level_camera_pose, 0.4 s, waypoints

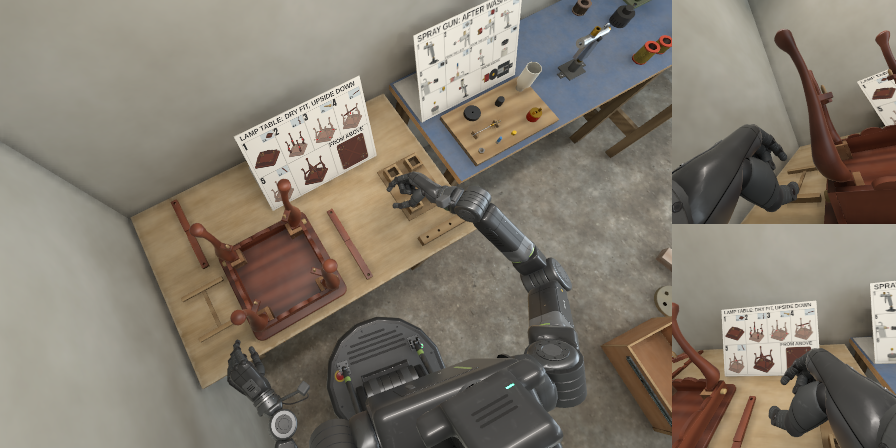R 165 966 398, -69 71 -13, -29 -11 95, 20, tips 15 22 124, 15 71 125, 6 43 74, -10 40 66, -21 39 60. L -249 1060 -9, -33 63 70, 60 71 -36, 20, tips 15 -22 124, 15 -72 125, 7 -43 74, -10 -41 66, -21 -39 59. Base. Camera 1181, 0 95 31, 100 0 0
R541742350431571487471489595020t500500500i500500500m500500500r500500500l500500500 L438765248467563570560571464020t500500500i500500500m500500500r500500500l500500500 B500500500

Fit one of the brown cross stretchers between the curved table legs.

R541741349431571487471489595020i499499500 Li500501500l500500499 B498518485
